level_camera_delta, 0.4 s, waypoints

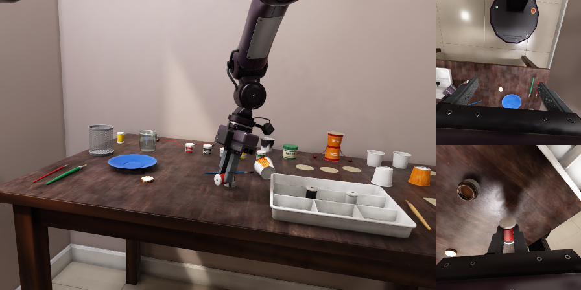R 35 256 725, -22 96 -14, 56 0 -83, 15. L -256 -114 557, 0 100 0, -98 0 18, 110. Camera 317, 2 24 97, 100 -7 0

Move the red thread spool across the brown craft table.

R521538500500494499486 L499500500500500500500
